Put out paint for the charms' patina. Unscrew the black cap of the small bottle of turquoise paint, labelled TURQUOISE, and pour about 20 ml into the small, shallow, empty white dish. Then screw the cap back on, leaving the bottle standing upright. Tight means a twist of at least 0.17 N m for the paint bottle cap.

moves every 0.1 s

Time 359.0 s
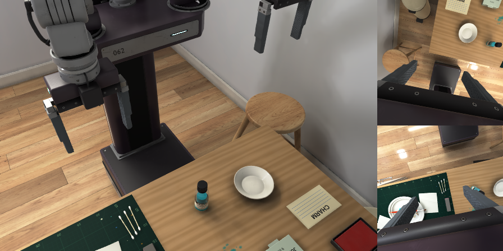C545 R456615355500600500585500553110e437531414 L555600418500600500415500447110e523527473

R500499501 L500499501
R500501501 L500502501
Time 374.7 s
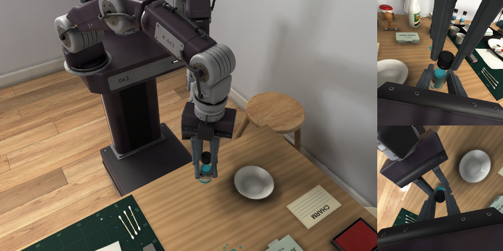C545 R512651370500600500599500485023e466574415 L512665365506550414400499493033e506572448

R500500501500446500500 L500500501
R500500501500447500500
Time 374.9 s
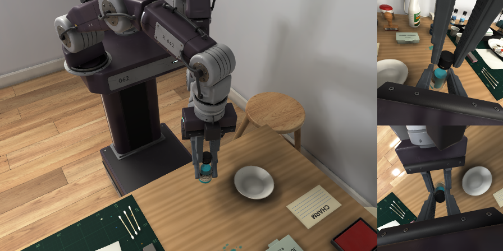C545 R512651370500600500597500525023e466574415 L512665365506550414400499493033e506572448

R499499501500447500500
R499499501500447500500 L499499501
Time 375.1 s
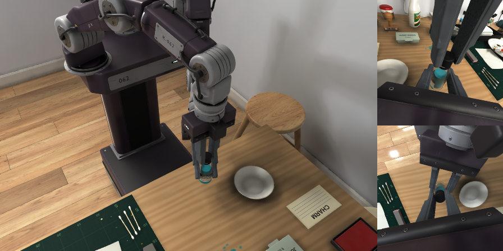C545 R512651370500600500580500560023e466574415 L512665365506550414400499493033e506572447

R499499501499446500500
R500499501499446500500
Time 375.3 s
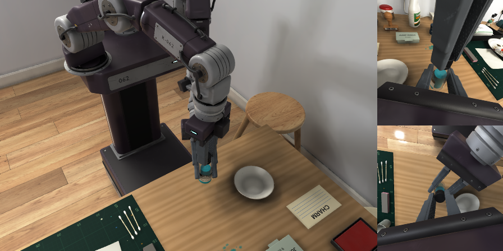C545 R511651370500600500559500580023e466574415 L512665365506550414400500493033e506572447

R500499501499447500500
R500499501500447500500
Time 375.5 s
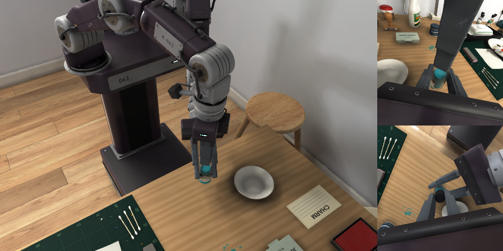C545 R511651370500600500514500599023e466574415 L512665365506550414400499493033e506572447

R500499501500446500500
R500500501499446500500
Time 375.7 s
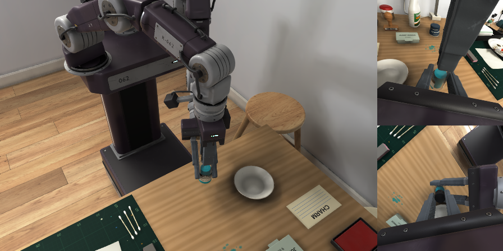C545 R511651370500600501475499597023e466574415 L512665365506550414400500493033e506572447

R500499501499447500500
R500499501499447500500 L500499501
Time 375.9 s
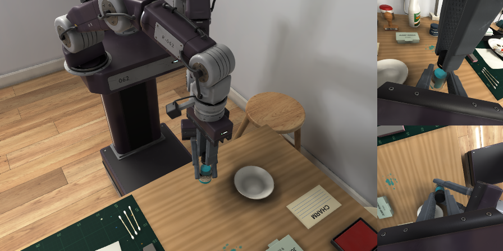C545 R511651370500600500440500580023e466574415 L512665365506550414400500493033e506572447

R500500501500447500500
R500500501500447500500
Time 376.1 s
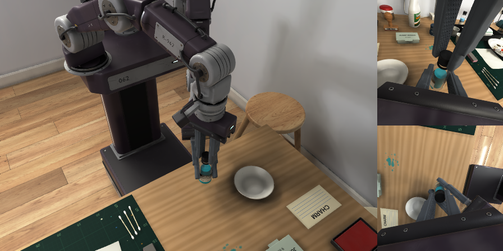C545 R511651371500600500414500551023e466574415 L512665365506550414400500493033e506572447

R500500500499446500500 L499500501
R500499501499446500500 L499499501
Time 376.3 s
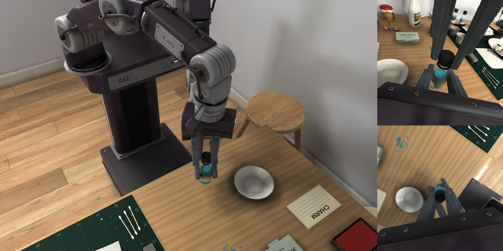C545 R511651370500600500401500514023e466574415 L512666365506550414400500493033e506572447

R500498501500450500500
R500494501500469499500
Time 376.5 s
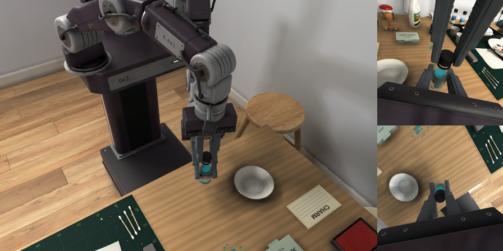C545 R512651371499600500403499477023e467575415 L512666365506550414400499493033e506572447

R500489501500488499500
R499482501
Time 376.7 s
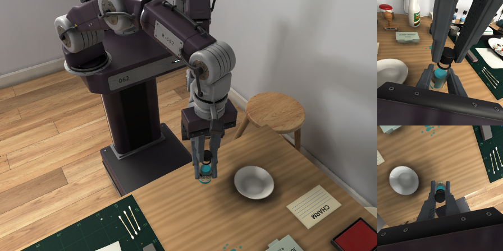C545 R512649370500600500406500467023e466574415 L512666365506550414400500493033e506572447

R499480501
R499486501
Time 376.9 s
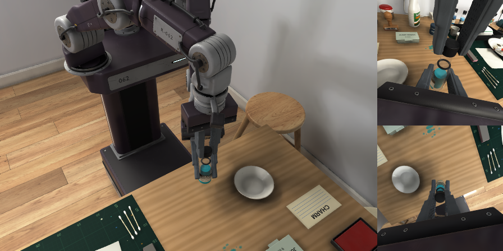C545 R512645370500600500406500467023e466573415 L511666365506550414400500493033e506572447

hold
hold
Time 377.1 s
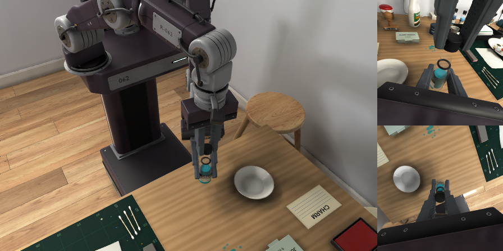C545 R511644370500600500406500467023e466573415 L512666365506550414400500493033e506572447

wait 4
L499499501
hold
hold
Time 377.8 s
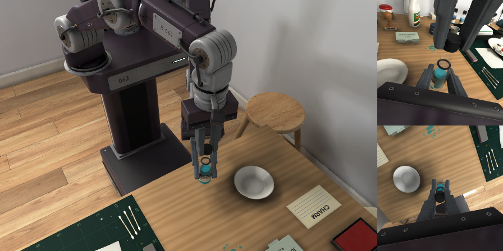C545 R511644370500600500406500467023e466573415 L511666365506550414400500493033e506572447

hold
R500495501 L508499501500500496500
R500492501 L518499502500501491500
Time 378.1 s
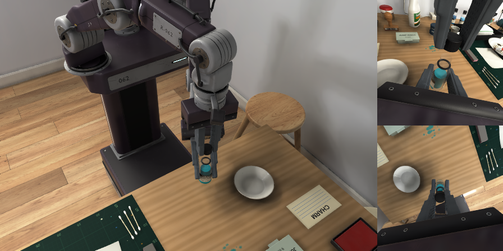C545 R512643370500600500406500467023e466573415 L512666365507550414400502493033e506572447

R499491502 L526500502501502487500
R499491501 L529500503502503485500
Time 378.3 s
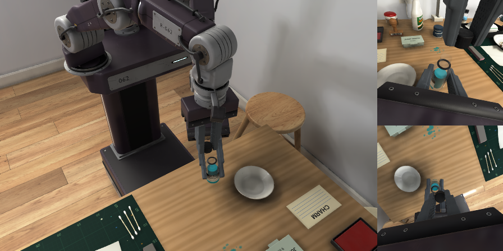C545 R512642370500600500406500467023e466573415 L518666365510550414401511495033e508572447

R499494501 L529500503502504483500
L528499502502504483500
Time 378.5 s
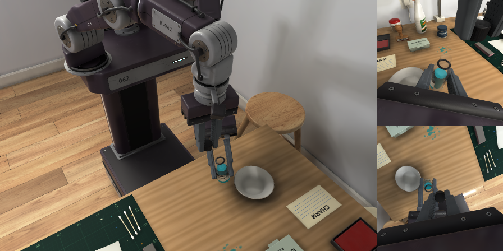C545 R511640370500600500406500467023e466573415 L524666366513550414403523499033e511573448

R500499501 L527500502503504483500
L526500502504504483500
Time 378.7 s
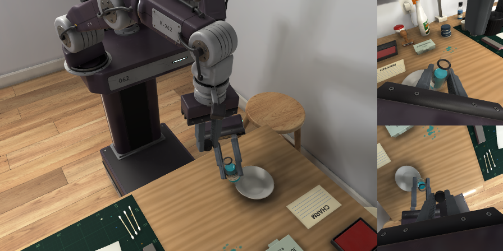C545 R511640370500600500406500467023e466573415 L530666366517550415406535502033e514573448

L525500503504504483500
L525500503504504484500
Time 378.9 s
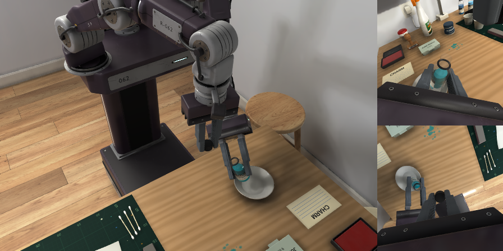C545 R512640370500600500406500467023e466573415 L535666366520550416412546507033e516573448

L525499502504504484500
L524499502504505484500
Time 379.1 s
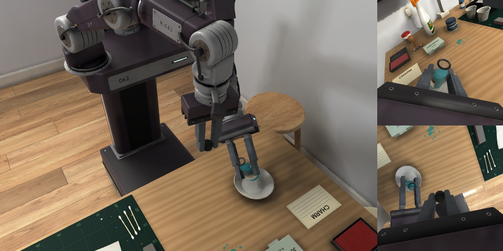C545 R512640370500600500406500467023e466573415 L541667367523550417418556511033e518574448

L523499502504505484500
L523499502505505484500
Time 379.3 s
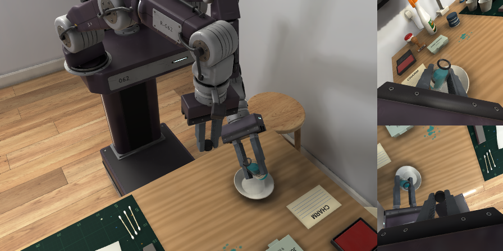C545 R512640370500600500406500467023e466573415 L545667367525550417423563515033e520574449

L523500503505505484500
L522500503505505484500
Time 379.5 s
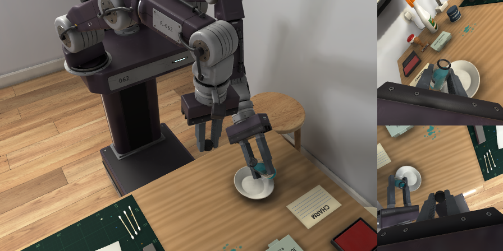C545 R512640370500600500406500467023e466573415 L550667367528550418432570520033e523575449

L522499502506505484500
L522499502506505485500
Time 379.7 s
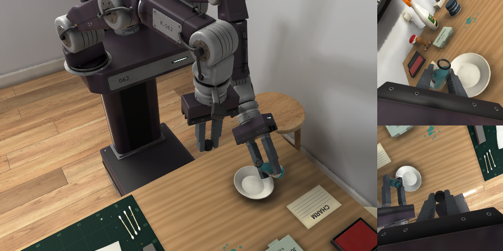C545 R512640370500600500406500467023e466573415 L556667368531550419444578527033e524576449

L518499502505504487500
L513499502504503490500
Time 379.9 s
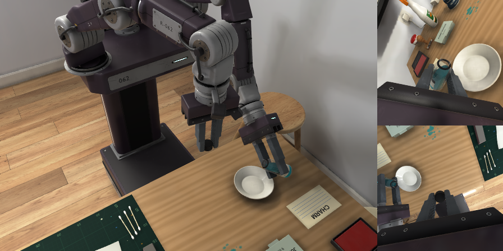C545 R512640370500600500406500467023e466573415 L559667368532550420451581532033e526576450

L507499501
L502499501500500498500
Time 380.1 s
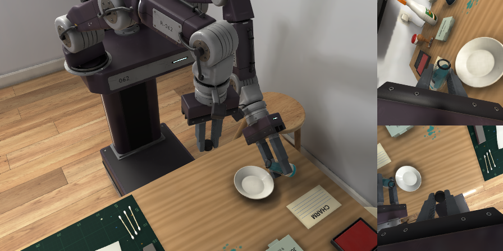C545 R512640370500600500406500467023e466573415 L562667368534550421457583535033e527576450

hold
L498499501500500500500
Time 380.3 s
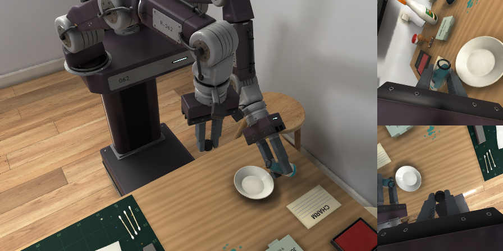C545 R512640370500600500406500467023e466573415 L562667368535550420458584534033e527577450

hold
hold
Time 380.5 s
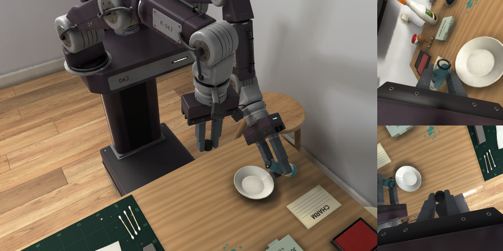C545 R512640370500600500406500467023e466573415 L562667368534550421458584534033e526576450

hold
hold
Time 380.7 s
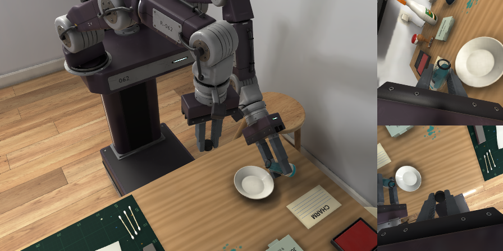C545 R512640370500600500406500467023e466573415 L562667368534550421458584535033e526576450

R498499501 L500499501
hold
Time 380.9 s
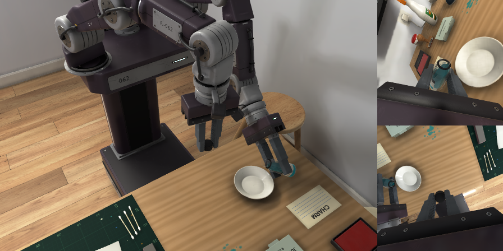C545 R512640370500600500406500467023e466573415 L562667368534550421458584535033e527576450

hold
hold
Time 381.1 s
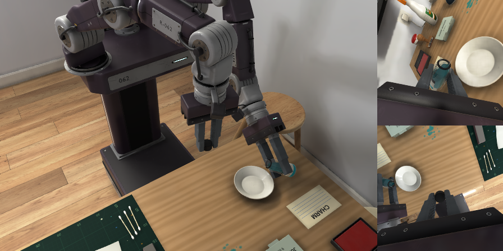C545 R511640370500600500406500467023e466573415 L562667368534550421458584534033e527576450

R499500501
hold
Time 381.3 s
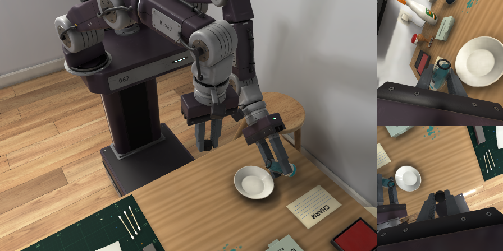C545 R511640370500600500406500467023e466573415 L562667368534550421458584534033e527576450

hold
L500499500501502497500
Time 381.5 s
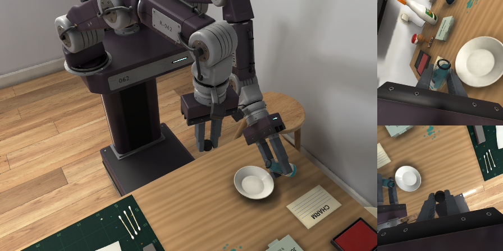C545 R511640370500600500406500467023e466573415 L562667368534550421458584534033e527576450

L500500499503504493500
L500500498504507490500
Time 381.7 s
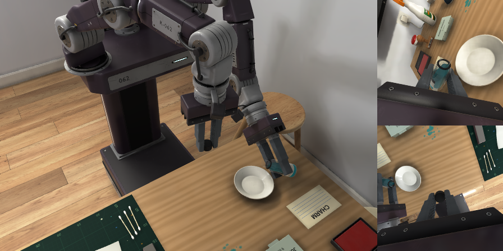C545 R511640370500600500406500467023e466573415 L562667368534550421463585537033e527577450

L500500497505508487500
L500500497506509486500
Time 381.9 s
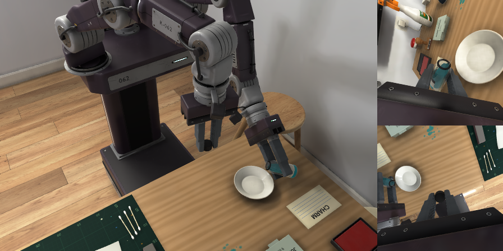C545 R511640370500600500406500467023e466573415 L562668367534550420473586542033e527577449

L499501496506509486500
L499500496506509486500
